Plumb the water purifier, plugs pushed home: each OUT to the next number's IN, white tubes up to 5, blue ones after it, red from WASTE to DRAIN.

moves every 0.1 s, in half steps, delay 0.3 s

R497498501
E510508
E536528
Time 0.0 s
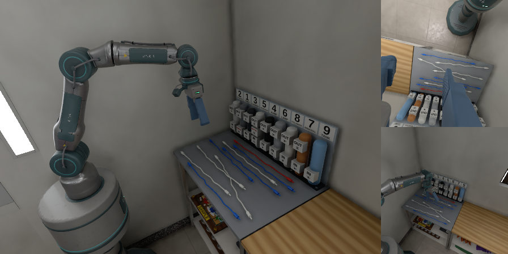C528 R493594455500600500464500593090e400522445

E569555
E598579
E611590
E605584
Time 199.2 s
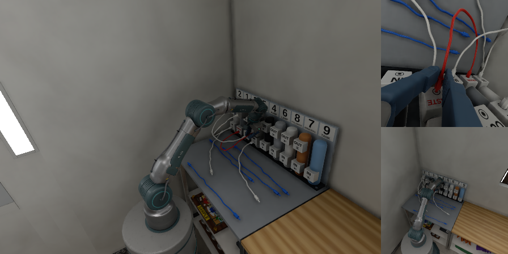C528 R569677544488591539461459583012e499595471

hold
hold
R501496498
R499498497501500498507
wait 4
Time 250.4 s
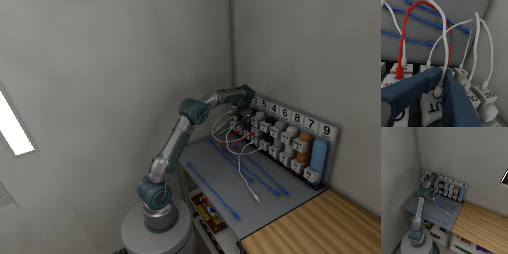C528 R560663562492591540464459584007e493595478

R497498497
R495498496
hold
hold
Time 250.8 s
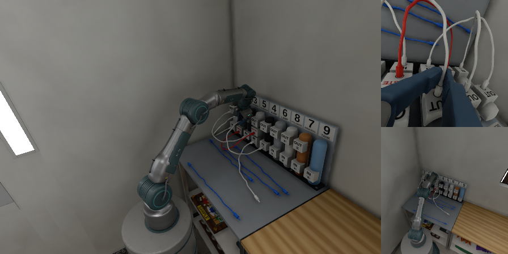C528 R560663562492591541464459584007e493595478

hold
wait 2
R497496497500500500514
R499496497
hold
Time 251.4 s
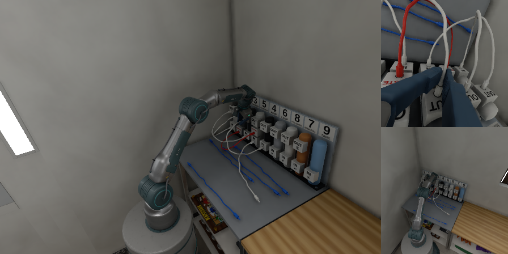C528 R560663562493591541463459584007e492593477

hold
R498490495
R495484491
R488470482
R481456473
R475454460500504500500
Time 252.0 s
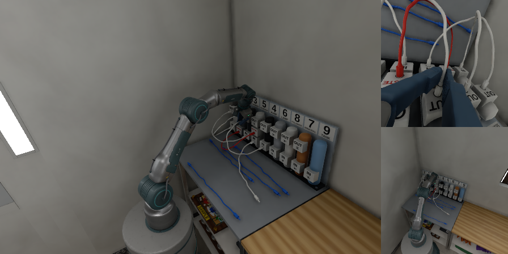C528 R560663562492591541463459584007e492593477

R471462448500510500500
R474468423497526501500
R480478401496540501500
R491490385495554503500
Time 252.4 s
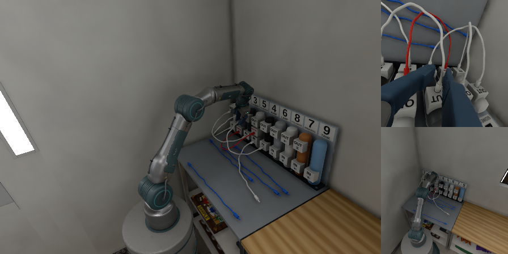C528 R556655556493591541465459584021e487588473

R497496377495560503500
R499500373494564503500
R500504372494564504500
R500514375495562505500
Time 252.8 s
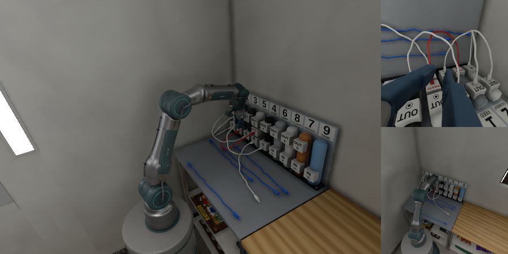C528 R553652535505592540494461592021e475576459

R500528378495560505500
R498544386495558504500
R498558389496558504500
R496564391496556505500
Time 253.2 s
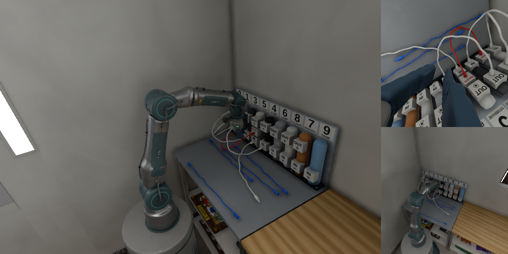C528 R553654509518593532536463586021e462570447

R499566390497556505500
R498566390499554504500
R497566391499554504500
R496566391498548503500
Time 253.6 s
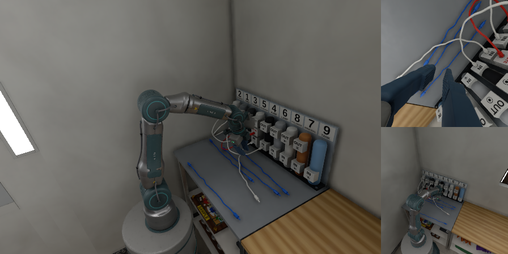C528 R552667486526594521569466564021e456568441

R497566393498540504500
R497562398498528504500
R495556407497518501500
R497544430
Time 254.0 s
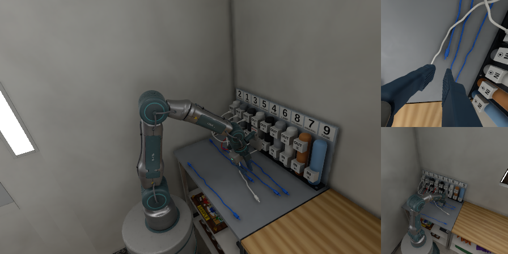C528 R552681463529595512588469535021e456568438

R498528454498504499500
R500512477
hold
hold
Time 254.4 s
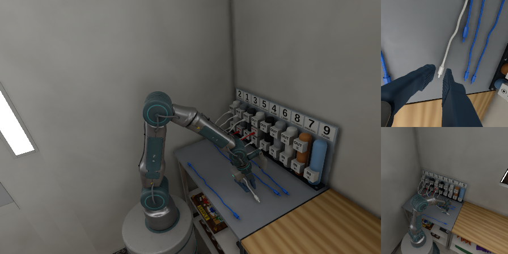C528 R551692446529595508592470524021e461569436

hold
hold
hold
R497498503
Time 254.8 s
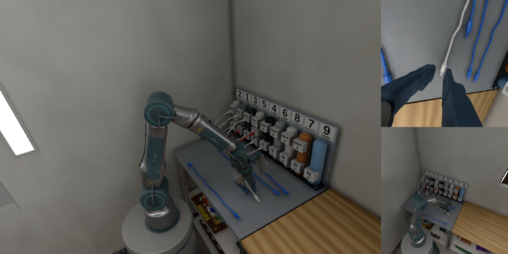C528 R552693445529595508592470523021e462569435

hold
hold
hold
hold
hold
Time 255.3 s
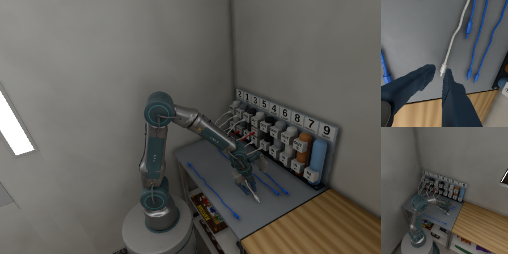C528 R551693445529595508592470524021e462569435

hold
R507510504
R515524506
R525538509
R529544510500502500500
R521544508
R509538504
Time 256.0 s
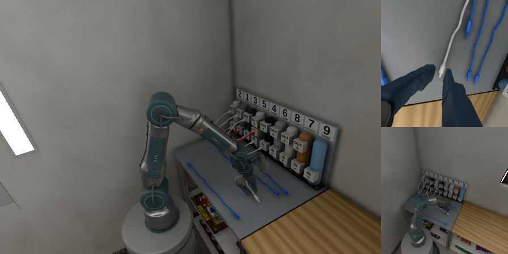C528 R553696446529595508592470524021e466570436

R500528502
R498518501
R498508500
hold
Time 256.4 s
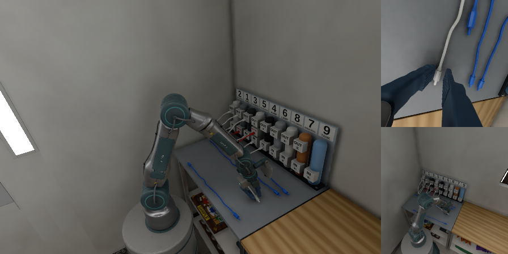C528 R558705447529595507593470523021e476574437

R500500500500500500495
hold
hold
hold
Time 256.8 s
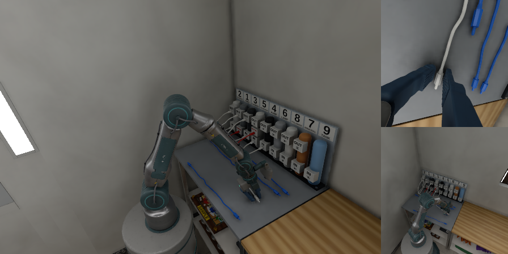C528 R558707447529595507593470523021e478574437

R496500501
R496502501
R498504501500500500494
hold
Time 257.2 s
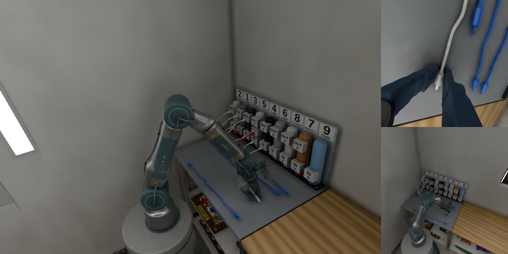C528 R558708447529595507593470523016e478575437

hold
hold
hold
hold
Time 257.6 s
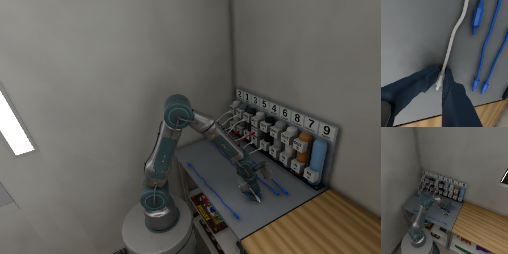C528 R558708447529595507593470523013e479575437

R498496500
R498484501
R493464504500498500500
R484446513500494500500
R466434526500486500500
R450428540500480500500
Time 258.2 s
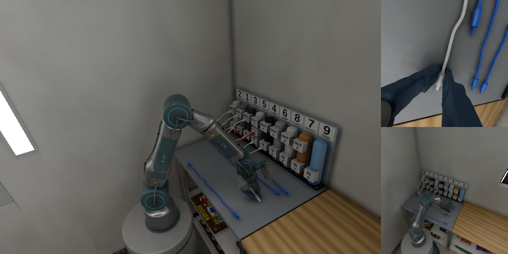C528 R558706447529595507593470523012e478574437

R434424551500474500500
R427424557500472500500
R424424560500472500500
R427426561502472501500
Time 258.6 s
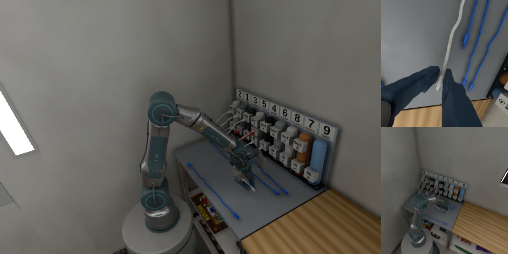C528 R550693454528595510590470533012e464570437

R444430563502468501500
R466436566503464499500
R501446570503454499500
R531454575506444499500
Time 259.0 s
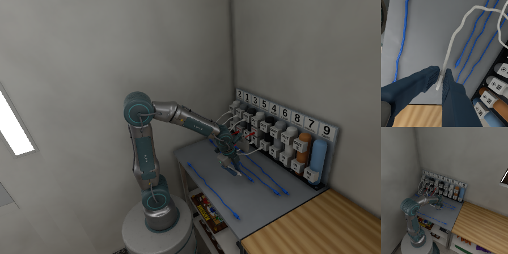C528 R535678466526595515581470551012e444566435

R552458579507436498500
R558458579507432499500
R557460577506430498500
R557460577508430498500
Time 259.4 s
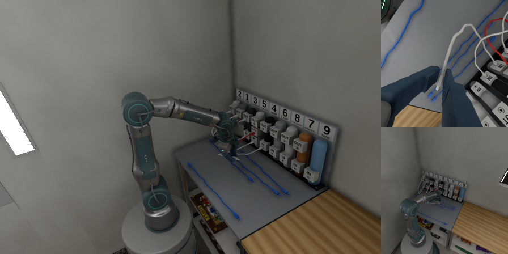C528 R537667481520595525558468575012e442566435

R554460576508430499500
R555462576508432498500
R556472576508434499500
R557482574508438500500
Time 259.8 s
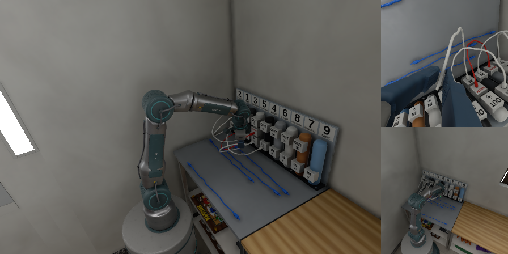C528 R549658497505593535514464592012e460569442

R557502572506452501500
R554522567504468501500
R548532554502482501500
R541532537
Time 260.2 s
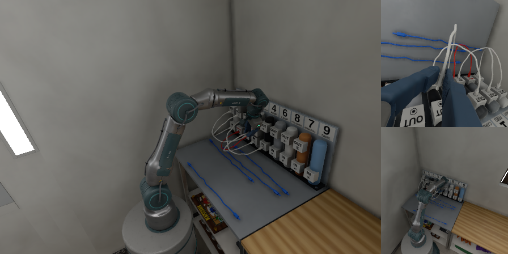C528 R562653513488592537472461587012e481577451

R530522521503500499500
R517510510
R507502503
hold
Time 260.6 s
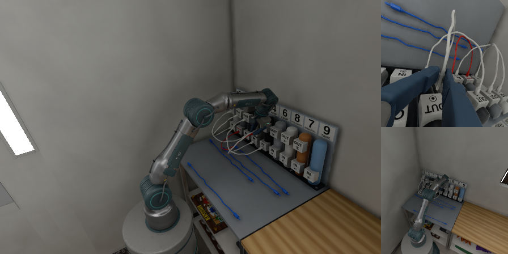C528 R572660523482592536462460583012e497589460

hold
hold
hold
hold
hold
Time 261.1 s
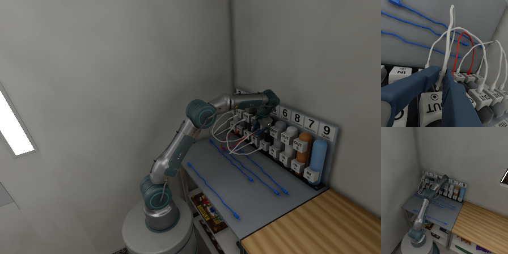C528 R574661524483591537462459583012e499592461

R497496497
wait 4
R498498499
hold
hold
R509498504
R520498509501498498500
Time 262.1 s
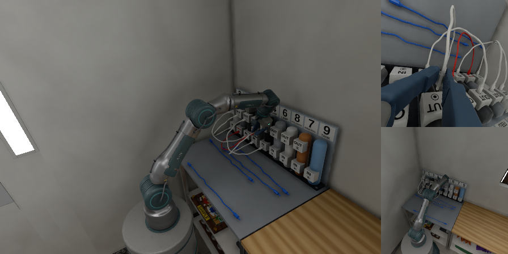C528 R574661524483591537462459583012e499591461

R520500509
R512498508
R508496506
R509498504
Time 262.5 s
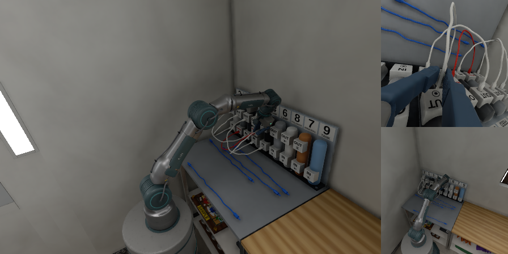C528 R576661525483591537461459583012e501593462

R512498503
R512496503
hold
hold
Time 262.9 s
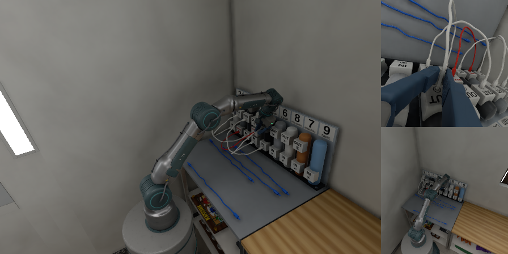C528 R579661527483591537461459583013e503596463

R505498503
hold
hold
hold
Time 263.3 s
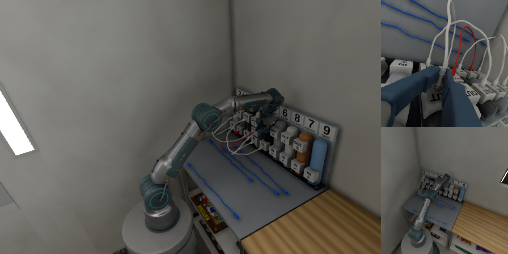C528 R579661527483591537461459583012e505598464

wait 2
R504498502501500498494
R504498502501500498494
R504498502501500498494
hold
R506496505499500502500
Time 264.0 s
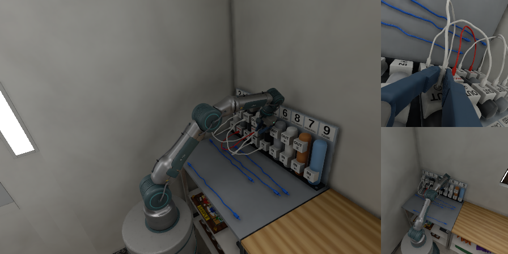C528 R580661527483591537461459583012e505598464

R510494507497500505500
R514496509497500507500
R517496510
R519498511
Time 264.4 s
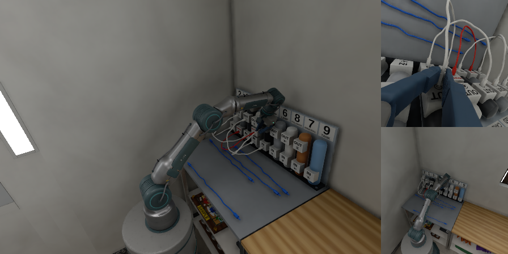C528 R580660527481591536462459583010e506599465

R517500510
hold
hold
hold
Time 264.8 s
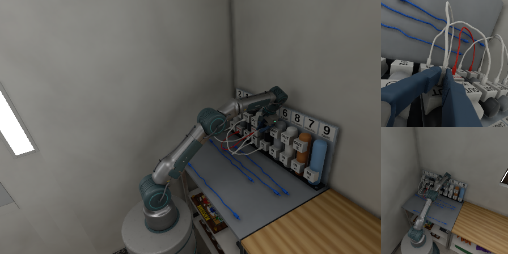C528 R581660527477591534463460584009e511605467

hold
R501500503
R494500499
R492500498
hold
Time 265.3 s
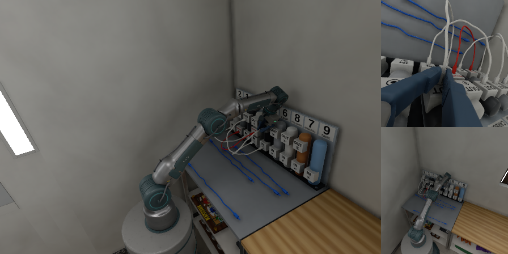C528 R582660528478591534463460584008e511606467

hold
hold
hold
hold
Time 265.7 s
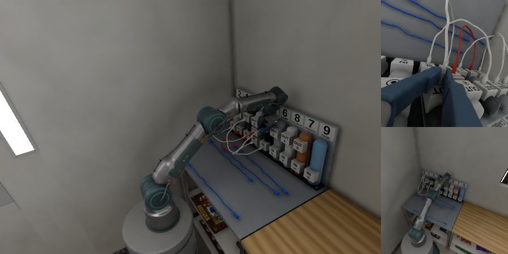C528 R582660528479591535463459583008e510603466

R496500500500500500513
R497500501
hold
R497500501
R497492496
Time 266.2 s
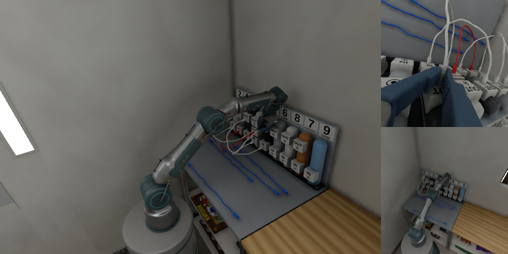C528 R582660528479591535463459583009e509603466

R495482493
R488468483
R479458474
R469458463500508500500
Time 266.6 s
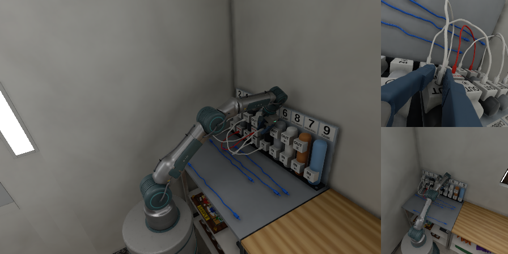C528 R582660528479591535463459583021e509603466

R462466455498518499500
R460486449496536498500
R463506448497554497500
R467524445497566497500
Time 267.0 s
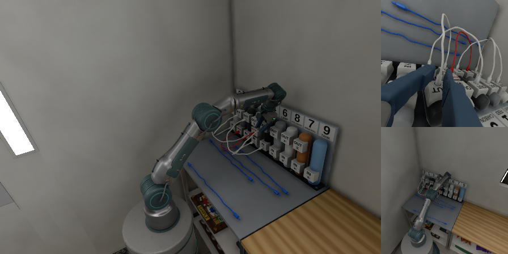C528 R577652522480591536466459585021e505597463

R468532443495570497500
R470538444492570499500
R468540444492572501500
R468540441494572499500
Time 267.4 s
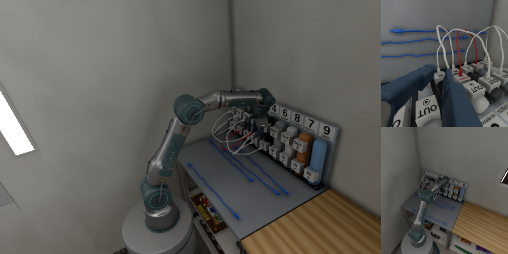C528 R570655511497592539502461592021e488581453

R467538439493572498500
R466538441492572502500
R467542443492570503500
R466550440494564502500
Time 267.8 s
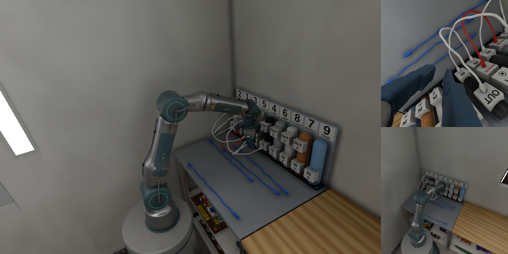C528 R564664499516594531548465580021e472573447

R465560440496556502500
R468578448496538502500
R474590460497520501500
R484578474497508501500
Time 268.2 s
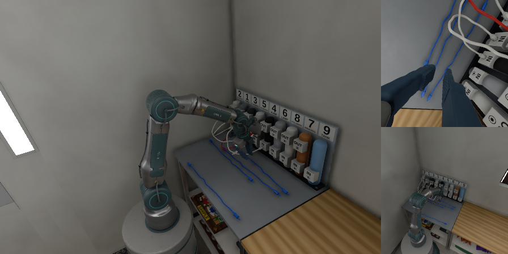C528 R557674486526595517581468550021e463570444

R489552486
R494524495
hold
hold
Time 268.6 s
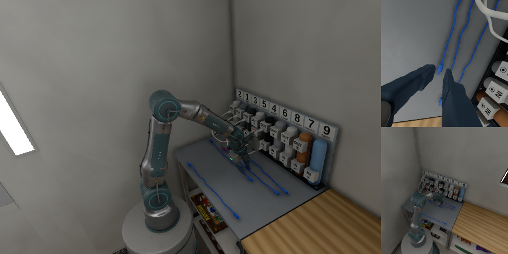C528 R553691479528595512587470538021e466571444

hold
hold
hold
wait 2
R502510514
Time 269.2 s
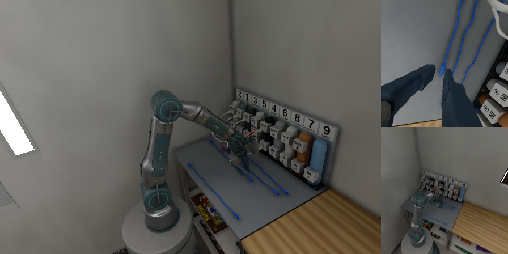C528 R552693479527595512587470539021e467571445

R505524528
R506538544
R509542548
R505544537
R504540521
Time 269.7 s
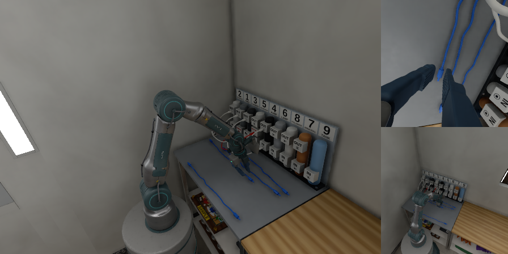C528 R553697483527595512587470538021e470572447

R499528506
R499516497
R505508485
R510502472
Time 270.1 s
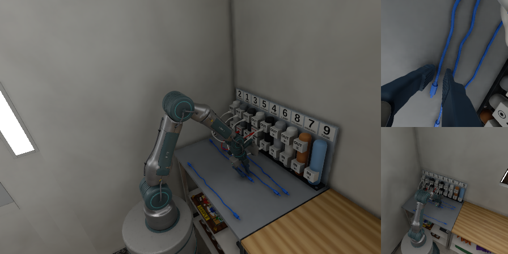C528 R555706490527595512587470539021e478576453

R515502467
R513502471501500498495
R509502480
hold
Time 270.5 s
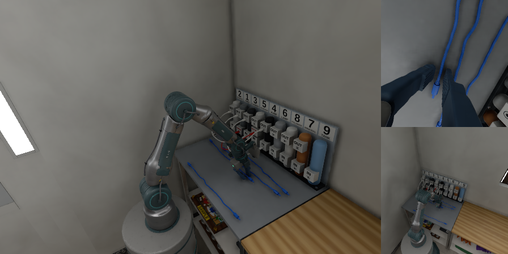C528 R556707487527596512588470538021e479577453

hold
hold
R498502499
R500504500
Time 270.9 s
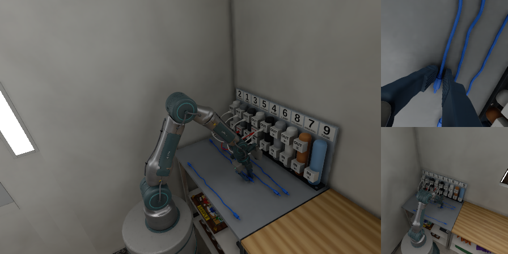C528 R558708483527595512588470538016e480577451

R500504500
R500504500500500500494
hold
R500504500501500498493
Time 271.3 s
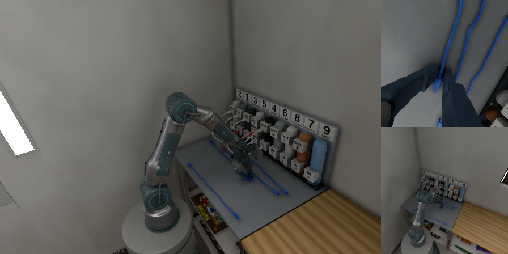C528 R557708483527595512587470538016e481577451

R500504500501500498497
hold
hold
R500504500500500500497
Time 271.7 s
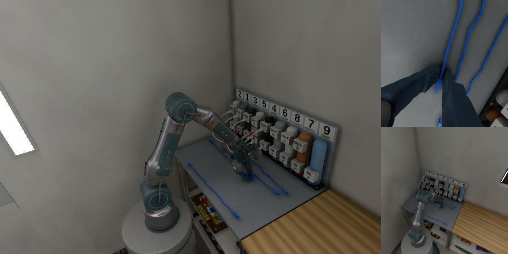C528 R557708483528595512587469538012e481577451

hold
hold
R500496500
R496486498
R484466493500504500500
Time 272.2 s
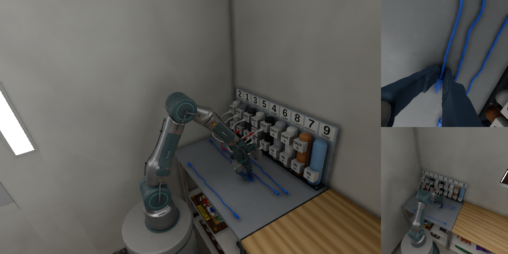C528 R557708483528595512587469538012e481577451

R465450485500510500500
R437442470500518500500
R413440460500524500500
R396436454500528500500
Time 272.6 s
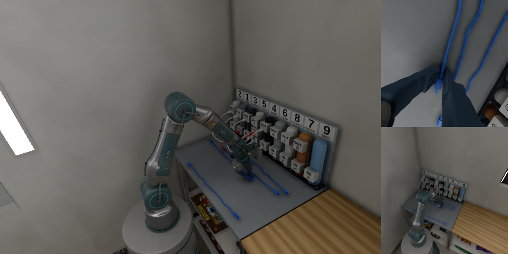C528 R557705483528595512588470537012e478576450

R393430452499528502500
R402418455500524502500
R414406460498516502500
R424392466498510502500
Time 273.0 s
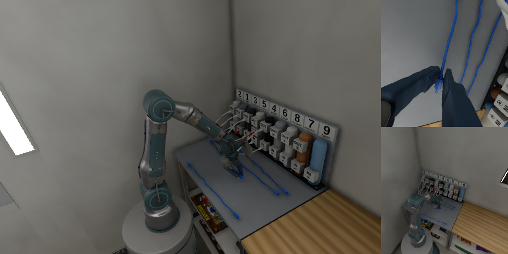C528 R540693475530595508592469523012e457568442

R430384468500506502500
R433380470500506502500
R435380471
R440384474
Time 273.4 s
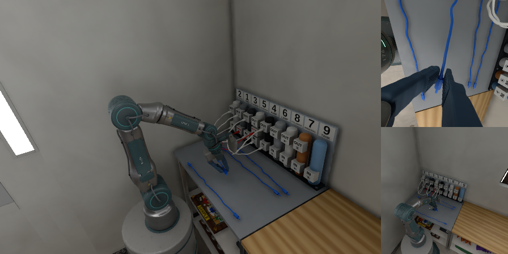C528 R522674467531595504594469511012e428567429

R448394479500498502500
R478424498500484502500
R512458519500468502500
R551496541498450502500
